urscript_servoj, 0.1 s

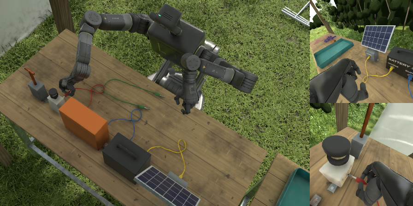R joints 135 30 -119 72 -93 91 -49, 683 -285 45, 27 17 -95, 2 -99 -17, 1, tips 18 35 106, 18 57 108, 7 45 63, -10 42 56, -22 42 51. L joints 157 50 -97 104 86 -109 111, 518 279 248, 32 -19 -93, -50 -87 0, 15, tips 17 -26 106, 17 -68 108, 7 -43 74, -10 -40 66, -22 -39 60. Torso joints 109. Base. Camera 1232 537 1527, -45 -24 -86, -56 83 6
servoj([2.3643, 0.5283, -2.0685, 1.2644, -1.6263, 1.5846, -0.8473]) # right
rq_move(251) # right
set_thumb([0.018, 0.035, 0.106]) # right
set_index([0.018, 0.057, 0.108]) # right
set_middle([0.007, 0.045, 0.063]) # right
set_ring([-0.010, 0.042, 0.056]) # right
set_little([-0.022, 0.042, 0.051]) # right
servoj([2.7458, 0.8748, -1.6914, 1.8114, 1.4950, -1.8991, 1.9349]) # left
rq_move(216) # left
set_thumb([0.017, -0.026, 0.106]) # left
set_index([0.017, -0.068, 0.108]) # left
set_middle([0.007, -0.043, 0.074]) # left
set_ring([-0.010, -0.040, 0.066]) # left
set_little([-0.022, -0.039, 0.060]) # left
set_torso([0.109])
set_base([0.000, 0.000, 0.0000])

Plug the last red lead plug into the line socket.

servoj([2.3562, 0.5164, -2.0666, 1.2368, -1.6277, 1.5799, -0.8604]) # right
rq_move(254) # right
set_thumb([0.021, 0.058, 0.091]) # right
set_index([0.024, 0.034, 0.090]) # right
set_ring([-0.011, 0.042, 0.056]) # right
set_thumb([0.016, -0.025, 0.107]) # left
set_middle([0.007, -0.044, 0.073]) # left
set_base([0.000, 0.000, 0.0003])
